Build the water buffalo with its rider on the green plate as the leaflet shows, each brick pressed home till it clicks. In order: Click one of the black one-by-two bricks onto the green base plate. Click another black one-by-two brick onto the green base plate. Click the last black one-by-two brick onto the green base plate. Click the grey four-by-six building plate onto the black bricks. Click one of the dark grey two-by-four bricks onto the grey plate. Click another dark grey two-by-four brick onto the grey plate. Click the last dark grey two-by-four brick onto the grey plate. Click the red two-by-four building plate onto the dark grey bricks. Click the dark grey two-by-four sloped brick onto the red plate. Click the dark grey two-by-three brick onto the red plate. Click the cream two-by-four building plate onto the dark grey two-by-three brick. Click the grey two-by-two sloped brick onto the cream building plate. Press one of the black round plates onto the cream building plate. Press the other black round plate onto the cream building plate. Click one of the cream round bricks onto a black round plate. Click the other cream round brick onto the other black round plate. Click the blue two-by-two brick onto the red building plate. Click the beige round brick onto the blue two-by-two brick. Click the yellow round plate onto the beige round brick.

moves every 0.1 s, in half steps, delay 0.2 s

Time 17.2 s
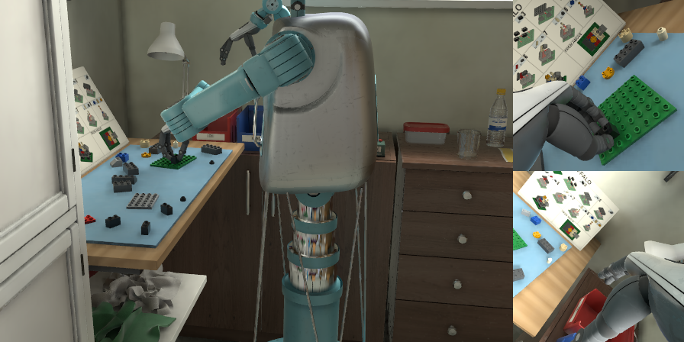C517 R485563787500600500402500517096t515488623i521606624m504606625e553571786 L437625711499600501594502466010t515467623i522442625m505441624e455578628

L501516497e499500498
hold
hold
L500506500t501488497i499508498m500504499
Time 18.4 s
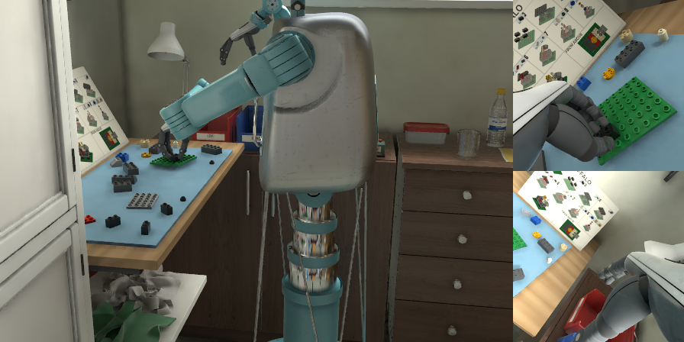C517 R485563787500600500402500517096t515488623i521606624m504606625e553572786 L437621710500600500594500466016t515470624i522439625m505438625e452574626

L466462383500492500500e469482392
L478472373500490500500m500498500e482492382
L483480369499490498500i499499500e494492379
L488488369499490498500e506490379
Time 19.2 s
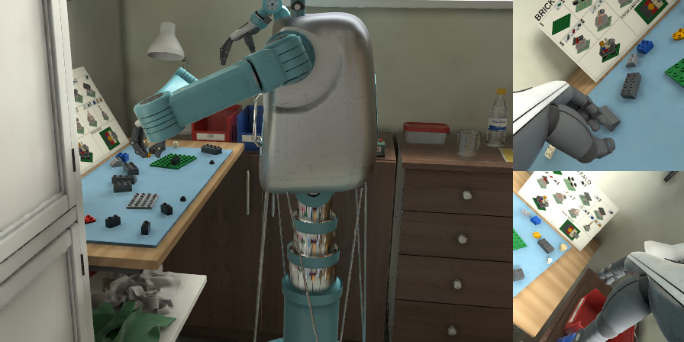C517 R485563787500600500402500517096t515488623i521606624m504606625e553572786 L426610661500600501598500478021t515471624i521435625m505435625e448567578

L501504368500490500500e564472379
L503506367499490498500
L504508369499490498500
L507510369499492498500
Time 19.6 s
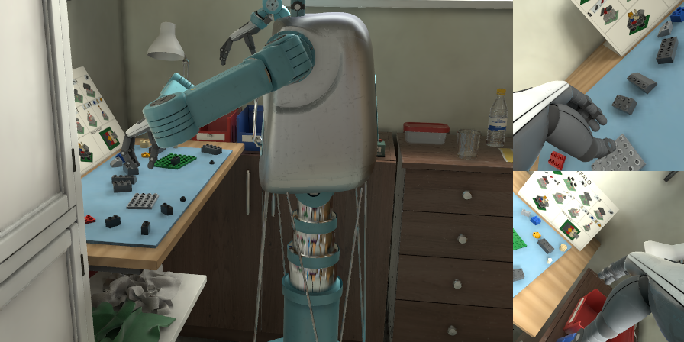C517 R485563787500600500402500517096t515488623i521606624m504606625e553572786 L425610633499600501599501485022t515472625i521435625m505435625e461561553

L511514369500492500500
L516518368500490500500
L519522374500490500500
L526526386499492498500
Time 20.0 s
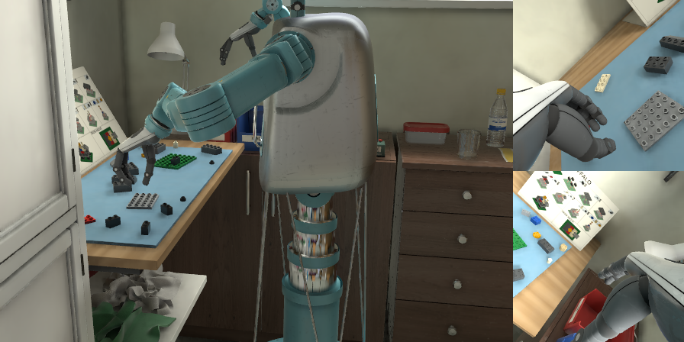C517 R485563787500600500402500517096t515488623i521606624m504606625e553572786 L427612605500600501600500492022t515472625i521435625m505435625e483550534

L529528402499494498500
L528526434500496500500
L523522465
L515514486498498501500
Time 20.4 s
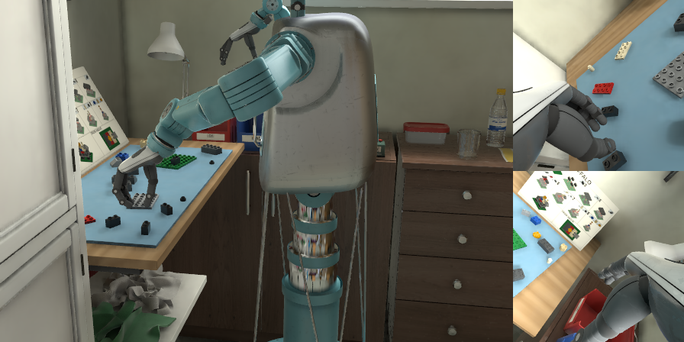C517 R485563787500600500402500517096t515488623i521606624m504606625e553572786 L433618583500600500600500497022t515472625i521435625m505435625e499540528

L509508495
hold
hold
hold
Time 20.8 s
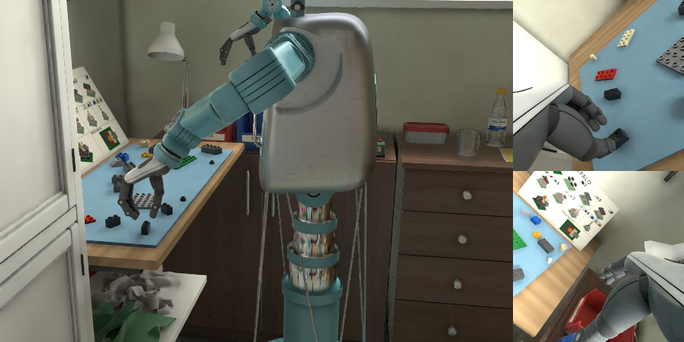C517 R485563787500600500402500517096t515488623i521606624m504606625e553572786 L435620580500600500600500498022t515472625i521435625m505435625e500539527

L501518502
L502532503502500499500t500496500i500501501m500502501
L502532503t500494500i500504501m500504501
L501522502t500494499i500504500
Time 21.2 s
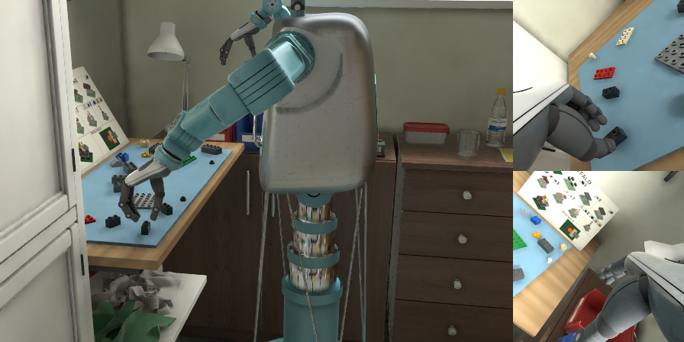C517 R485563787500600500402500517096t515488623i521606624m504606625e553572786 L436624580500600500600500498022t515472625i521435625m505435625e499540528

L500512500t500494500i500507500m500506500
L500506500t500495500i500507500m500506500
Lt500498499i500502499m500501499
Lt501490496i500506497m500502498
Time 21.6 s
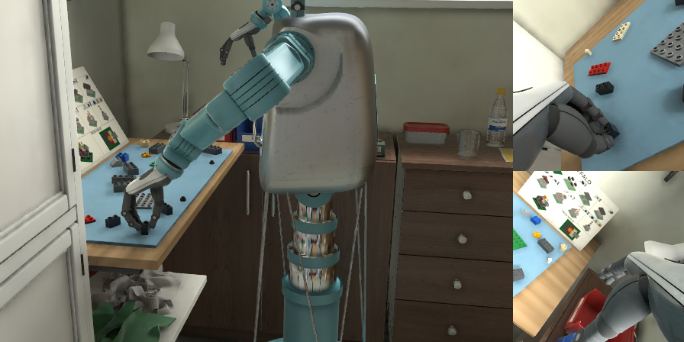C517 R485563787500600500402500517096t515488623i521606624m504606625e553572786 L436626580500600500600500498012t515467625i521440626m505440626e498542528

Lt502483494i500509496m500504497
Lt502482493i500511495m500506497
L500500500t502482494i499512496
L500490500m500506498
L495476508
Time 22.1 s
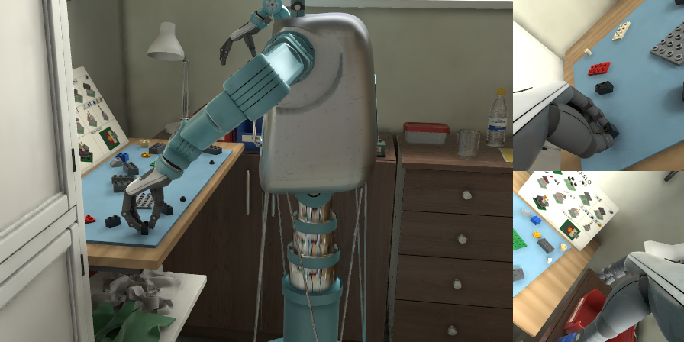C517 R485563787500600500402500517096t515488623i521606624m504606625e553572786 L436627580500600500600500498010t515465624i521440625m504440625e498542528

L479460539500502500500
L462450575500504500500
L464452606500508500500
L474460622500508500500e404552542
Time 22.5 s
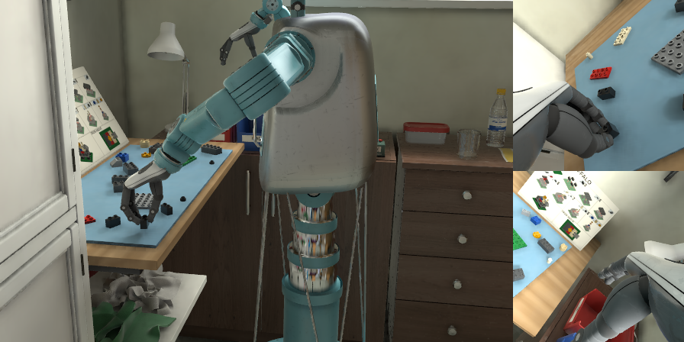C517 R486563787500600500402500517096t515488623i521606624m504606625e553572786 L433621585500600501600500497010t515465624i521440625m504440625e493544529

L486468630498508501500e390556562
L490472633498510501500
L495480634500510500500
L497484633500508500500
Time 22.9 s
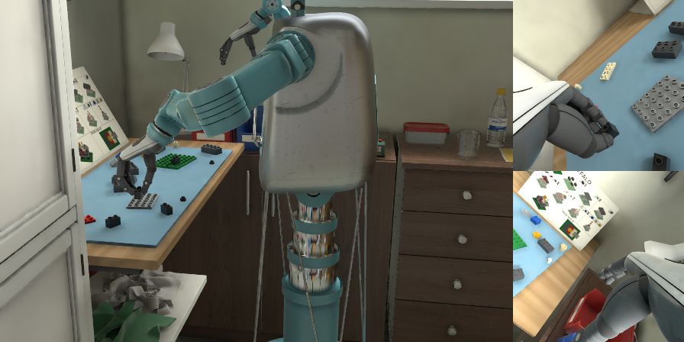C517 R485563787500600500402500517096t515488623i521606624m504606625e553571786 L428613611500600500600500491010t515465624i521440625m504440625e472556541

L500488634500508500500e411538615
L501490633500510500500e422528622
L504492633500510500500e436524626
L508496636501510502500e450520629
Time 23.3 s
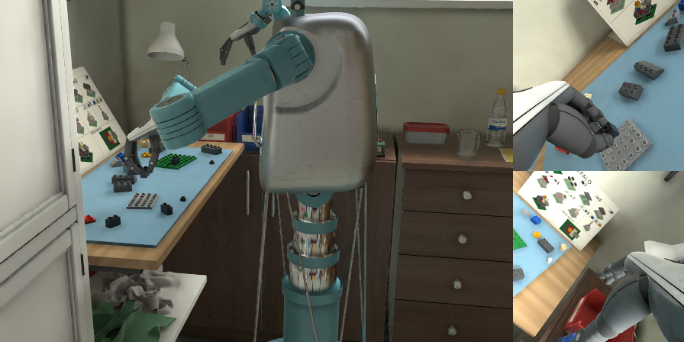C517 R485563787500600500402500517096t515488623i521606624m504606625e553571786 L428610639500600500599500485010t515465624i521440625m504440625e453565565

L508498636501510502500e463514631
L510502635502510499500e476510630
L511504634502510499500e488508627
L514506634501510502500e499504625
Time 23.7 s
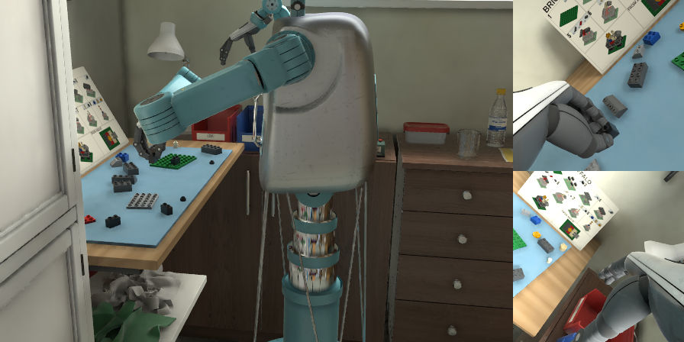C517 R485563787500600500402500517096t515488623i521606624m504606625e553571786 L429609667500600499598499478010t515465624i521440625m504440625e445568593

L516510633501510502500e510502623
L518514632503510501500e519494620
L524520631503510501500e523478617
L528526626501508502500e534480613
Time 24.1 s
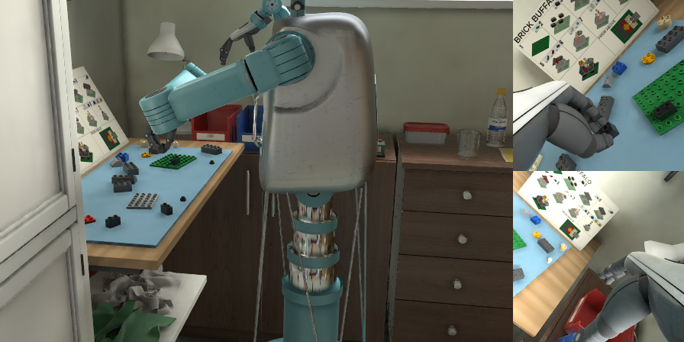C517 R485563787500600500402500517096t515488623i521606624m504606625e553571786 L432611696501600499596499471010t515465624i521440625m504440625e446568619

L532534609501508502500e546502598
L535542589503508501500e552520578
L530538557
L523530526
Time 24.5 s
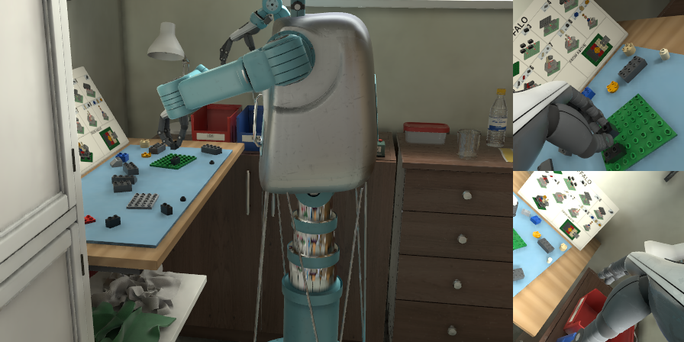C517 R485563787500600500402500517096t515488623i521606624m504606625e553571786 L439617720501600499594499466010t515465624i521440625m504440625e456567641

L512520509
L505512501t501483494
L502506499
hold
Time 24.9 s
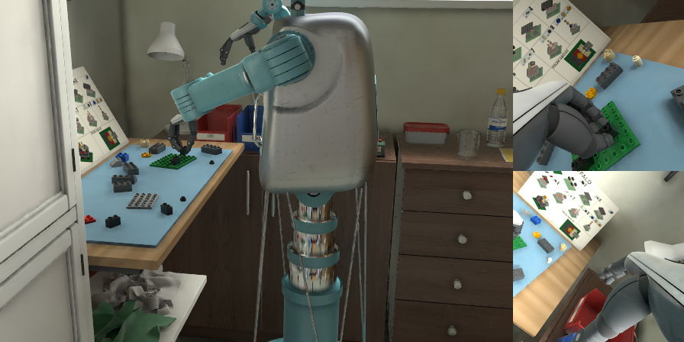C517 R485563787500600500402500517096t515488623i521606624m504606625e553571786 L443622726500600500594500465010t515465624i521440625m504440625e459569644

hold
L500500500
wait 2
L502504496500506500500
L505506492500510500500
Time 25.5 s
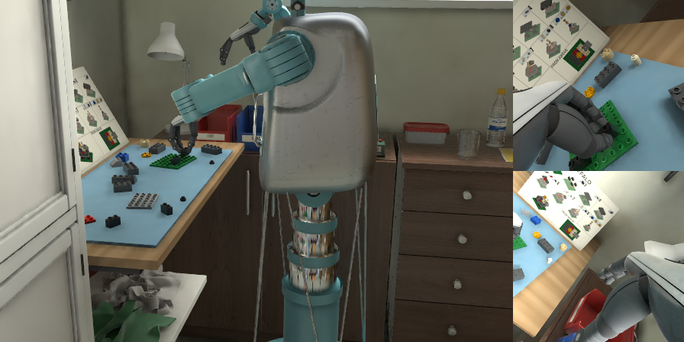C517 R485563787500600500402500517096t515488623i521606624m504606625e553572786 L443623726500600500593500465010t515465624i521440625m504440625e459570644

L503506493500508500500
L502504499
L500504500
L500506500
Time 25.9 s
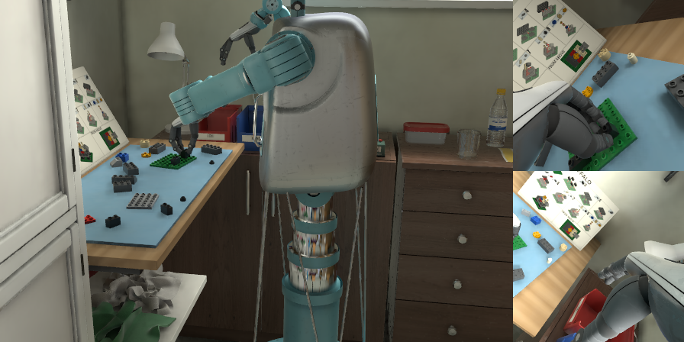C517 R485563787500600500402500517096t515488623i521606624m504606625e553572786 L444624725500600500592500460010t515465624i521440625m504440625e458570642

L499510498
L500512500
L499516498
L499520498
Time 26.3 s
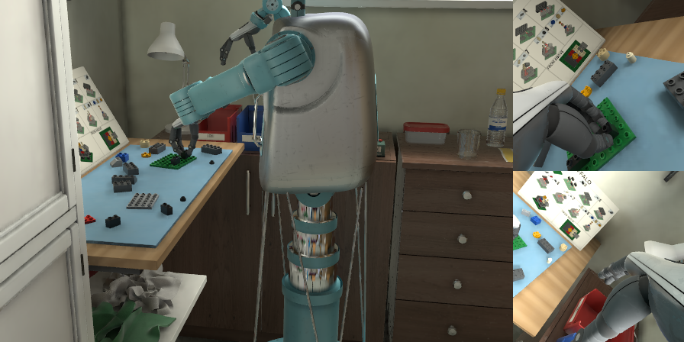C517 R485563786500600500402500517096t515488623i521606624m504606625e553571786 L444624725500600500592500460010t515465624i520440625m504440625e458571642

hold
hold
L499518498
L499520498498500497500
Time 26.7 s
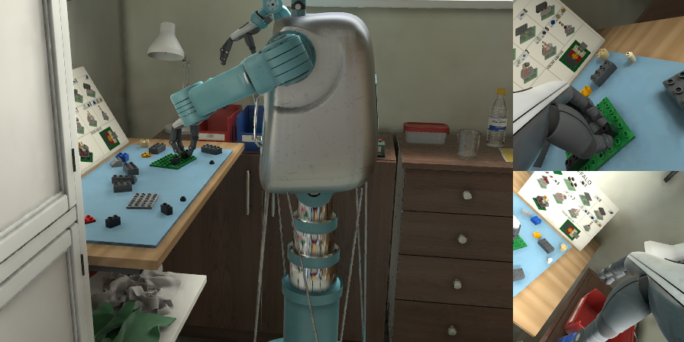C517 R486563786500600500402500517096t515488623i521606624m504606625e553572786 L444625725500600501592501460010t514466624i520441625m504441625e458571642

hold
hold
hold
L496518498497498495500
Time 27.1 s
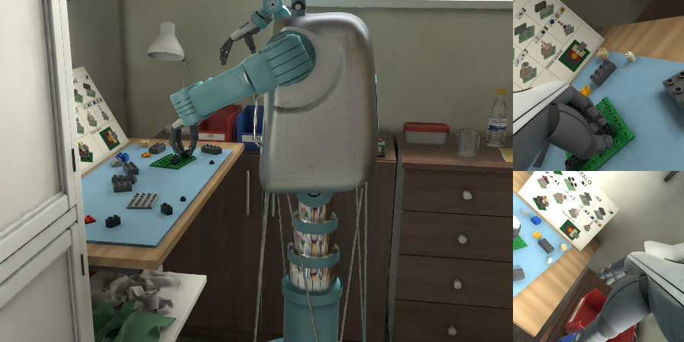C517 R486563786500600500402500517096t515488623i521606624m504606625e553572786 L444625725500600500591500460010t514466624i520441625m504441625e458571642

L495518499495498491500
L496520498496500493500
hold
hold
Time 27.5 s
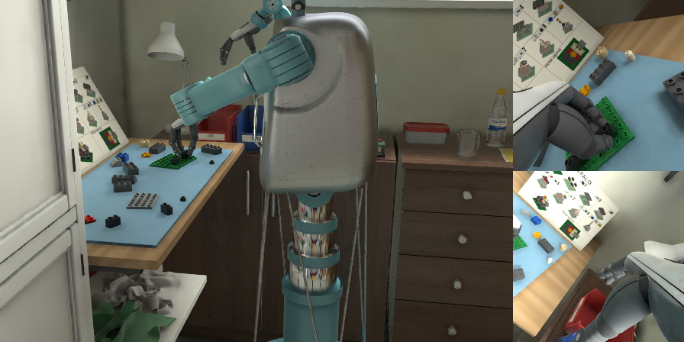C517 R486563786500600500402500517096t515488623i521606624m504606625e553572786 L444625725503600499592496460010t514467624i520442625m504441624e459571642

L496518498498500497500
L496518498496498493500
hold
L497518499
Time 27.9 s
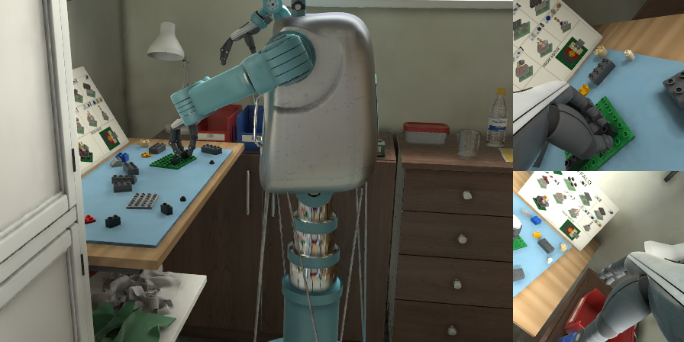C517 R486563786500600500402500517096t515488623i521606624m504606625e553572786 L444625725505600498591495460010t514467624i520442625m504441625e459571642

L499518498499500498500
hold
hold
L502506499501500506500
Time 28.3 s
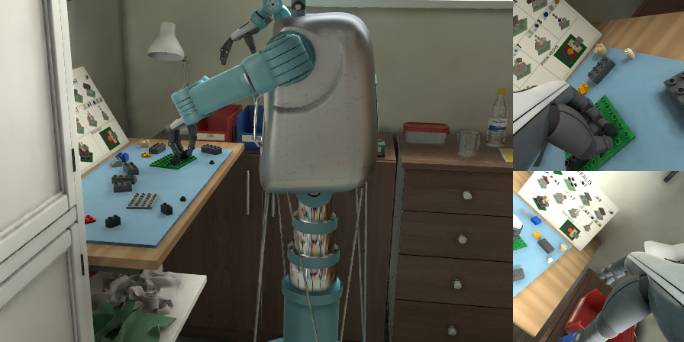C517 R486563786500600500402500517096t515488623i521606624m504606625e553572786 L443625725506600498591493460010t513467624i520442625m504441625e459571643

L506496499504500514500
L504492500
L502488499502500503500
L500490500
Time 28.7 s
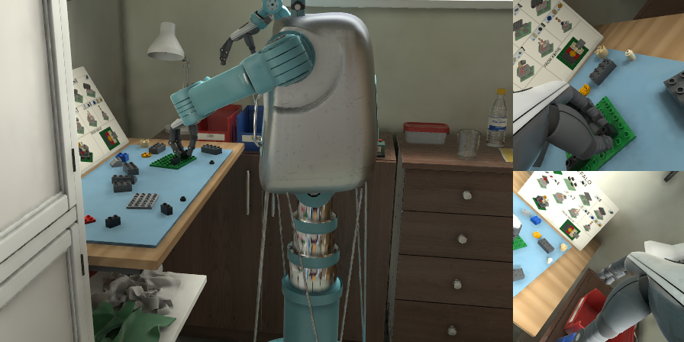C517 R485563787500600500402500517096t515488623i521606624m504606625e553572786 L444624725500600500592500460010t514467624i520442625m504440625e458571642

hold
L500498500
Lm500506497
hold
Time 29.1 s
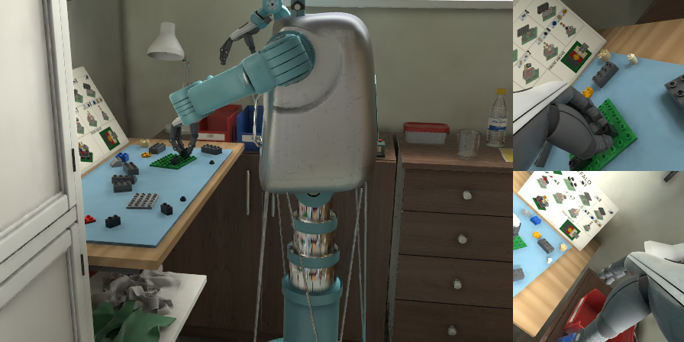C517 R485563787500600500402500517096t515488623i521606624m504606625e553571786 L444623725500600500592500460010t514466624i520441625m504440625e458571641

hold
L499506503496494498500
L498510504492488495500
L498510504
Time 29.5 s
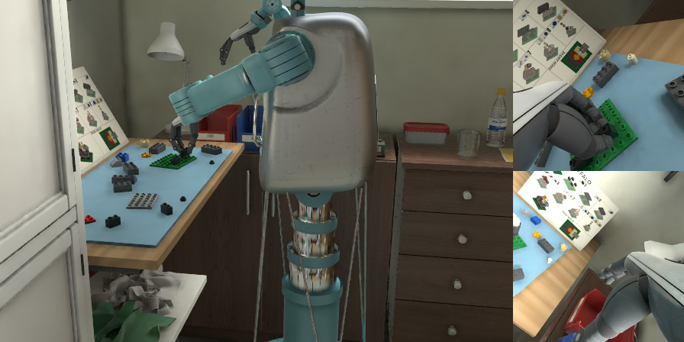C517 R485563787500600500402500517096t515488623i521606624m504606625e553571786 L444623725500600500592500460010t514466624i520441625m504440625e458570642

L498510501497496499500
L500510500
L502510499
L501514497
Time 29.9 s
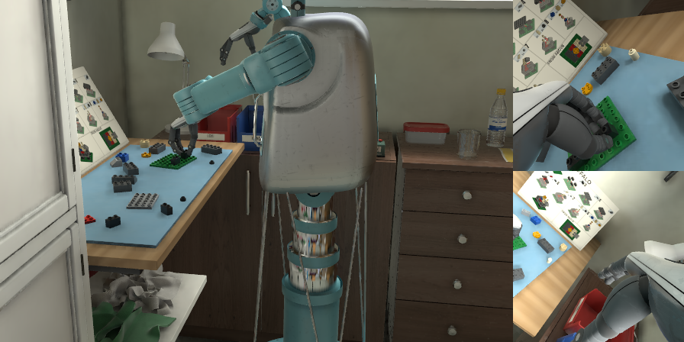C517 R485563787500600500402500517096t515488623i521606624m504606625e553571786 L443625725502600497594497465010t514466624i520441625m504440625e461571645

L501516497
L501514497
hold
Lt502483494i500512495
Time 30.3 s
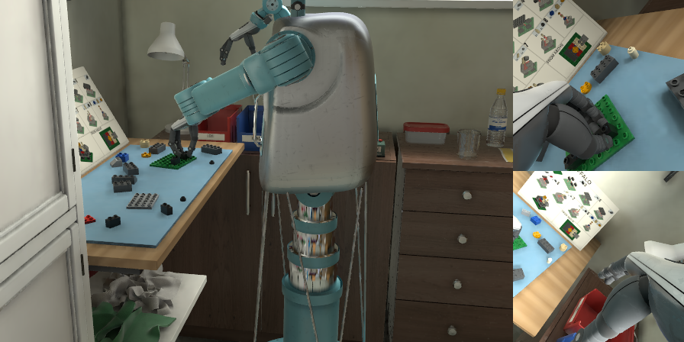C517 R485563787500600500402500517096t515488623i521606624m504606625e553571786 L443626725502600497594497465010t514466624i520441625m504440625e461571645

hold
Lt502487496i500509497m500505498
L502506499t501496499i500503499m500502499
L500500500t500501500i499499500m500499500
L500496500t500501500i499499500m500499500
L500492500t500502500i499498500m500498500e493490500
L500482500504500502500t500502500i500498500m500498500e490488495
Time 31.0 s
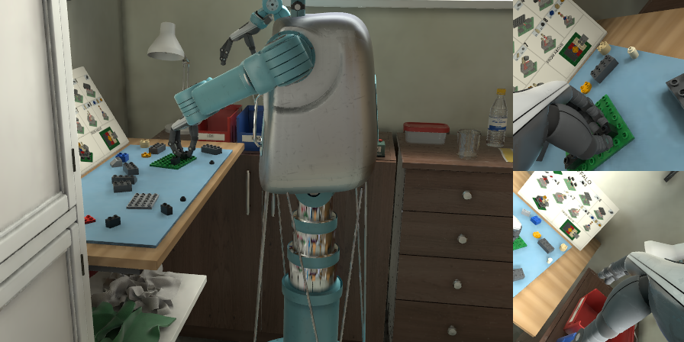C517 R485563787500600500402500517096t515488623i521606624m504606625e553572786 L444626725502600497594497465013t513468624i521440625m504439625e461571645

L499470491508500505500t500503500i500497500m500497500
L493458458505502504500m500498500
L483452419501506502500t501502500i501497500m500498500
L475456391500508500500e440490391
